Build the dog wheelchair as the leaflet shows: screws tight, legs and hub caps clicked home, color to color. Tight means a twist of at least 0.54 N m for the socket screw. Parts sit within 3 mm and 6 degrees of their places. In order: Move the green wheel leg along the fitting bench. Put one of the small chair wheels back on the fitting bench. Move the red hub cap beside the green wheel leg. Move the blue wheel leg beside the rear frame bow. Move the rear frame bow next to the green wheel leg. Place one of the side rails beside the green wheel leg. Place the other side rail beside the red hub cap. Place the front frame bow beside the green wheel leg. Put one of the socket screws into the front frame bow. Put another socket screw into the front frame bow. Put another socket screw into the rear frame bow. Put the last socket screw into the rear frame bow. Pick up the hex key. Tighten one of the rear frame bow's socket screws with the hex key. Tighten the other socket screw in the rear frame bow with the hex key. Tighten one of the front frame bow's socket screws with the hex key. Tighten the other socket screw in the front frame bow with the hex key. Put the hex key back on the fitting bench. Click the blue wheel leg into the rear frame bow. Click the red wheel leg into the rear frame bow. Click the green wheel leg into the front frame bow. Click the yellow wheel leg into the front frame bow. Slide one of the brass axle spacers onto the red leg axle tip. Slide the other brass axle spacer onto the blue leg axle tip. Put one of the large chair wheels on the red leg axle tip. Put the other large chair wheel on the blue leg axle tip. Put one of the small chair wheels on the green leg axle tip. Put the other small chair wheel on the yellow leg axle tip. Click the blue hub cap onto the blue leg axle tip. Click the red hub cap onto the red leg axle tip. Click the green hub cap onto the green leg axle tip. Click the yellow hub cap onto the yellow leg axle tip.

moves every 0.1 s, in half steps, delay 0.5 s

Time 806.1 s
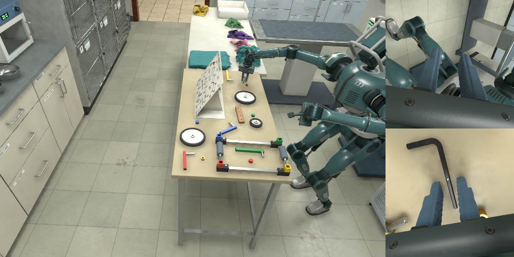C541 R609761698499600501593501464020e684700697 L649714525513570571522428566024e714675463

R500432500 L468532481481556541503
R500446500 L468532481481558538500
R500464500 L469532480480558534503
R500482500 L469534480480560531500
L466532480478562529500
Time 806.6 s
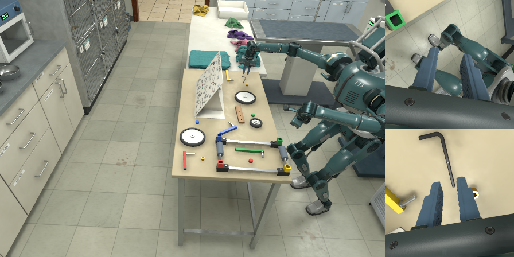C541 R609745698499600501593501464020e684695697 L643721521512583555567452557030e707675468

L466532480478562527500
L466532480478564524500
L466532480480564520500e476502529
L466532480479564515503
L468530481477562514500
